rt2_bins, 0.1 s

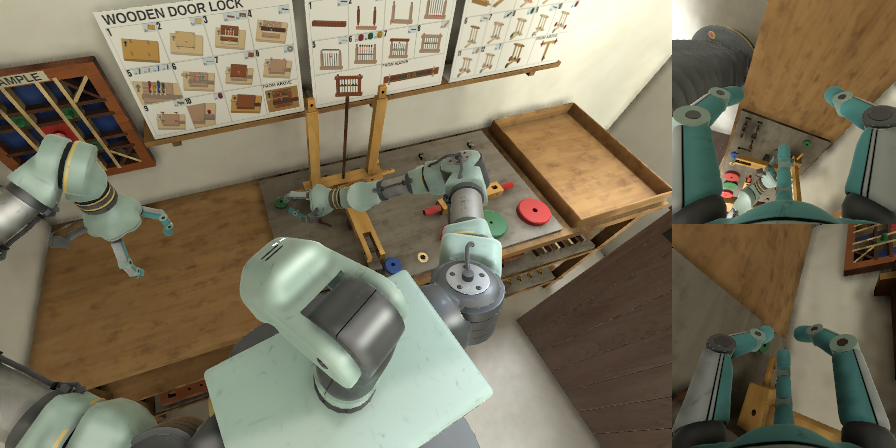R 599 -147 948, 62 65 -44, 72 -24 66, 28, tips 0 -22 147, 19 11 146, -19 11 147. L 473 228 1169, 0 0 -100, 71 70 0, 100, tips 0 58 147, 50 -29 147, -50 -29 147. Base. Camera -26 47 1780, 49 -28 -83, -47 -88 2

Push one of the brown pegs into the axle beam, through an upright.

0 127 124 127 119 128 139 205 128 128 128 128 128 128 128 128 128 128 128 128 128 128 128 75 128 128 128 128 128 128 128 128 128 128 128 128
